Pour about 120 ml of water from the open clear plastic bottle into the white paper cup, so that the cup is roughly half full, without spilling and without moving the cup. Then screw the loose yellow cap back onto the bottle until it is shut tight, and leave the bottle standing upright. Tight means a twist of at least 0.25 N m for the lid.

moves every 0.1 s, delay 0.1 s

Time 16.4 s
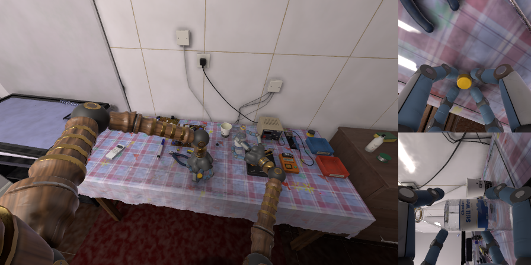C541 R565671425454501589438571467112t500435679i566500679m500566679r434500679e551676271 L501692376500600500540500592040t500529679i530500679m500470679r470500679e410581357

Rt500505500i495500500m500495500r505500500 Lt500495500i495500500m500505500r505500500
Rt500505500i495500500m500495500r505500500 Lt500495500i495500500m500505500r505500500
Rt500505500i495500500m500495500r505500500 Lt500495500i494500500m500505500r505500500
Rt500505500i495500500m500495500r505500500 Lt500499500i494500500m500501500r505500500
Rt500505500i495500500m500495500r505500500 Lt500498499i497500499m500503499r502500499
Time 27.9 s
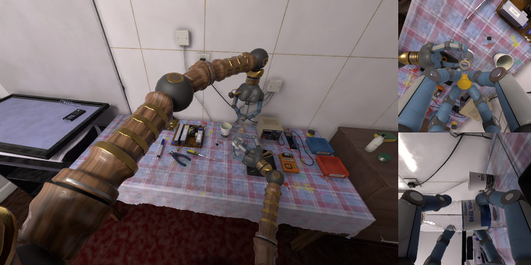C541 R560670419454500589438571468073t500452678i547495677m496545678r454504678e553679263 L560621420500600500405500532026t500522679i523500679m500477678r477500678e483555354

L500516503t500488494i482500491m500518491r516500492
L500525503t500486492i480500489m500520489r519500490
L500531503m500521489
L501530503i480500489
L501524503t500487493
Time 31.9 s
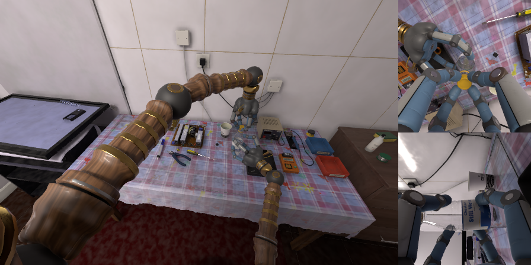C541 R560670419454500589438571468073t500452678i547495677m496544677r454504678e553679263 L560639420500600500401500485025t500522678i522500678m500477679r477500678e481563356

hold
L500501503i480499489m498521488
hold
hold
L500502503500498500500
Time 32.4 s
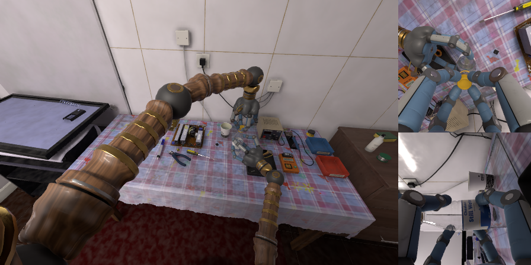C541 R560670419454500589438571468073t500452678i547495677m496544677r454504678e553679263 L560639420500600500400500491025t500522678i522499678m499477678r477500678e481563356

L499502503500496500500
L499503503500494500500
L500505503500492500500
L500506502500490500500
L500505502499489500500m500521489r520500489
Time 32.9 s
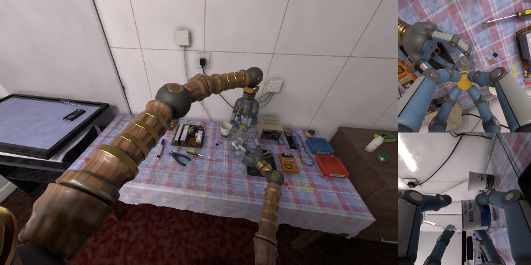C541 R560670419454500589438571468073t500452678i547495677m496544677r454504678e553679263 L560639420500600501402500480025t500521678i522499678m499477678r477500678e481563356

L500504502499489500500
L501504502500490500500
L501504503500493500500
hold
hold
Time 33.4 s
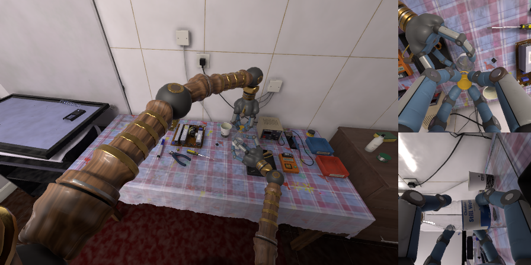C541 R561670420454500589438571468073t500452678i547495677m496544677r454504678e553679263 L560639421500600500407500463025t500522678i522500678m500477678r477500678e481563356

L500504502500501500500
L501503502500506500500
L501503502500511500500
L501504501500513500500
L501504501500511500500
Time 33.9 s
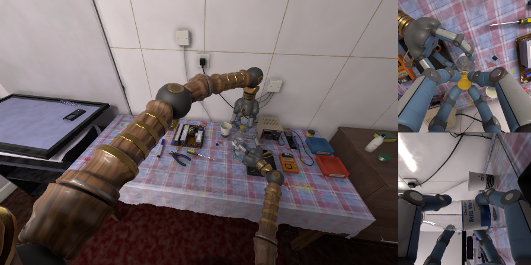C541 R561670420454500589438571468073t500452678i547495677m496544677r454504678e553679263 L560639420500600500403500474025t500521678i522499678m499477679r477500678e481563356

L501503502499503500500
L501503502499495500500
L501504502500492500500
L501503502500491500500
L500502502500491500500i481501490r520499489
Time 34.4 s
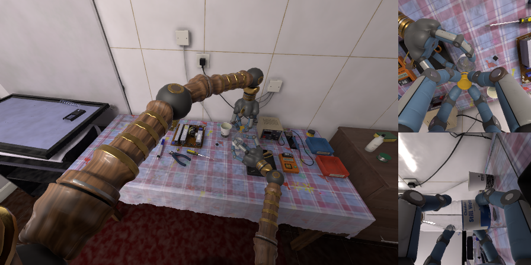C541 R560670419454500589438571468073t500452678i547495677m496544677r454504678e553679263 L560640420500600500404500471026t500522678i522499678m499476679r477500678e481564356

L500502502500492500500
L500502503500495500500
hold
hold
hold
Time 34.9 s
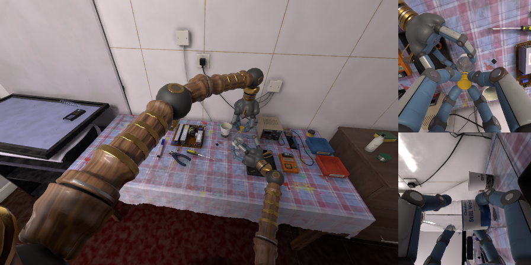C541 R560670419454500589438571468073t500452678i547495677m496544677r454504678e553679263 L560640420500600500408500462025t500521678i522500678m500477679r477500678e481564356

L501503502500502500500t500490495i485500492m500517491r516499491
L501504502500507499500t500493496i488500494m500514493r513499493
L501504502499523499500t500494497i490499495m501511495r510500495
L500504502499539500500t500495498i492499496m502508497r507500497
L501504502500545500500t500495498i493499496m502507497r506499497
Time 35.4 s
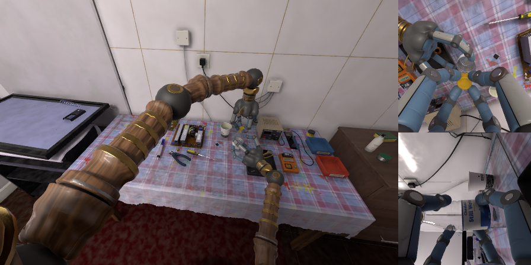C541 R561670419454500589437571468073t500452678i546495677m495544677r454504678e553679263 L560641420500600500401500487026t500523679i523500679m499477678r477500678e481564356

L501504502500546500500t500496498i493499497m502506498r505499498
L500505502500547500500i493499497
L500505502500547500500i494499497m502505498r504499498
L501506502500546500500t500496499
L501506503499546501500
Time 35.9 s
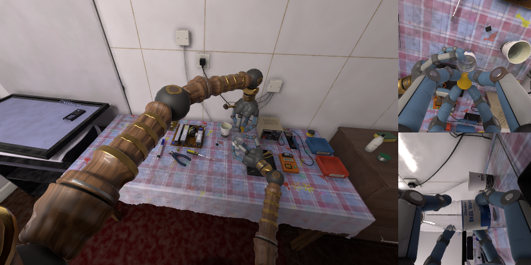C541 R561670419454500589437571468073t500452678i546495677m495544677r454504678e553679263 L560641420501600501428500569027t500523679i524500679m499476679r477500678e480565356

L501506503499547501500t500497499r504500499
L501507502500547500500i494500498
L500507502500546500500m502505498
L500507502500546500500i495500498
L501508502499547500500
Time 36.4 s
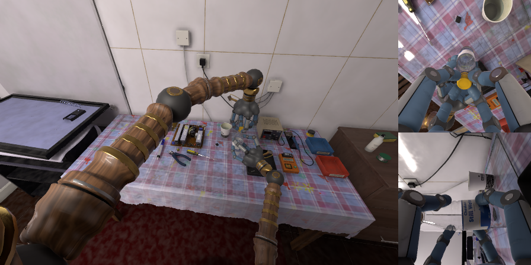C541 R561670420454500589438571468073t500452678i546495677m495544677r454504678e553679263 L560641420500600501509499600027t500523679i524500679m500476679r477500679e481566356

L501508502499547500500
L501508502500547500500
L500509502500547500500
L500508502499546500500
L500508503499546500500
